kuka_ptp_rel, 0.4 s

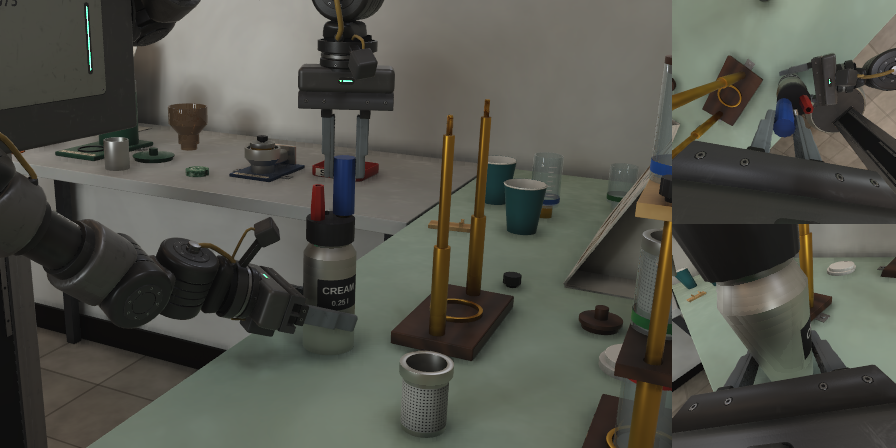R joints 74 23 -124 97 24 -23 -103, 582 24 46, 56 76 -34, 81 -59 0, 65. L joints 122 -6 -130 74 -56 42 -72, 588 34 232, 0 0 -100, -89 -45 0, 26. Torso joints 709. Camera 1044 -827 454, -46 84 -29, 88 48 2

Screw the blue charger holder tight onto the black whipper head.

R: PTP_REL {A1 -0.05, A2 -0.03, A3 -0.01, A4 -0.04, A5 0.03, A6 0.00, A7 -0.04}
R: GRIP(55.5)
L: PTP_REL {A1 -0.14, A2 -0.15, A3 -0.06, A4 -0.33, A5 -0.27, A6 0.19, A7 -49.34}
L: GRIP(0.0)
